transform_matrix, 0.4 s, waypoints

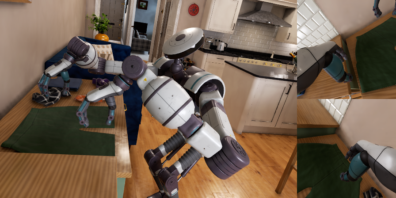R 818 -79 1013, -1 1 -100, 99 17 0, 62, tips 22 17 153, 30 99 155, 6 99 155. L 713 285 1033, 0 0 -100, -97 22 0, 62, tips 21 -17 153, 30 -99 155, 6 -99 155. Base. Camera 949 1017 1436, -49 -80 -35, -87 46 15
right matrix: -0.166 0.986 -0.005 0.818 0.986 0.166 0.011 -0.079 0.012 -0.003 -1.000 1.013; gripper: 0.062; thumb: 0.022 0.017 0.153; index: 0.030 0.099 0.155; middle: 0.006 0.099 0.155
left matrix: -0.225 -0.974 -0.004 0.713 -0.974 0.225 0.005 0.285 -0.004 0.005 -1.000 1.033; gripper: 0.062; thumb: 0.021 -0.017 0.153; index: 0.030 -0.099 0.155; middle: 0.006 -0.099 0.155
base: 0.000 0.000 0.000

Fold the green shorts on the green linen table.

right matrix: -0.103 0.995 0.011 0.879 0.995 0.103 0.010 -0.026 0.009 0.012 -1.000 0.992; gripper: 0.055; thumb: 0.022 0.020 0.153; index: 0.030 0.094 0.154; middle: 0.006 0.094 0.154
left matrix: -0.348 -0.938 -0.002 0.698 -0.938 0.348 0.000 0.289 0.001 0.001 -1.000 1.018; gripper: 0.052; thumb: 0.021 -0.022 0.153; index: 0.030 -0.094 0.155; middle: 0.006 -0.095 0.154
